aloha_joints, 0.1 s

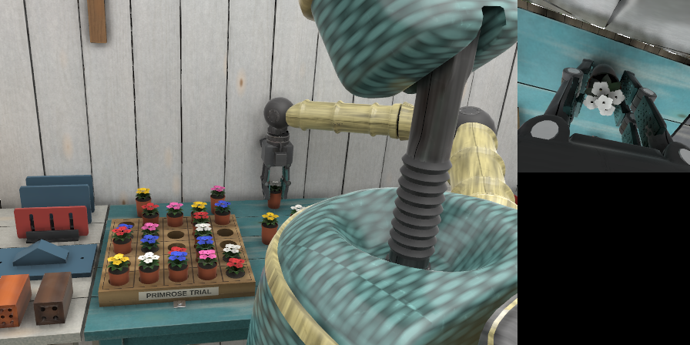R joints 108 57 69 86 100 85 -128, 818 -455 903, 0 -1 -100, -42 -91 0, 38. Torso joints 545. Base. Camera -198 382 1475, 74 -56 -37, -59 -81 5
[1.877, 0.987, 1.202, 1.495, 1.740, 1.476, -2.235, 0.34, 0.545, 0.000, 0.000, 0.000]

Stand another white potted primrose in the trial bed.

[1.901, 0.984, 1.207, 1.491, 1.752, 1.502, -2.236, 0.32, 0.545, 0.000, 0.000, 0.000]
